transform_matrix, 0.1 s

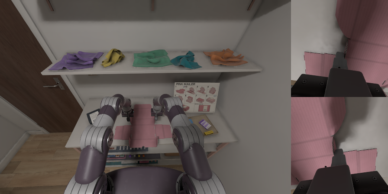R 568 -103 55, 0 -1 -100, 1 -100 1, 0. L 563 138 56, 1 1 -100, 1 -100 -1, 0. Base. Camera 27 -1 857, 72 -1 -70, -1 -100 0
right matrix: 1.000 0.014 -0.004 0.568 0.014 -1.000 -0.006 -0.103 -0.004 0.006 -1.000 0.055; gripper: 0.000
left matrix: 1.000 0.005 0.006 0.563 0.005 -1.000 0.008 0.138 0.006 -0.008 -1.000 0.056; gripper: 0.000
base: 0.000 0.000 0.000

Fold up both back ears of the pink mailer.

right matrix: 1.000 0.013 -0.001 0.568 0.013 -1.000 -0.001 -0.077 -0.001 0.001 -1.000 0.052
left matrix: 1.000 0.003 0.006 0.563 0.003 -1.000 0.002 0.111 0.006 -0.002 -1.000 0.052
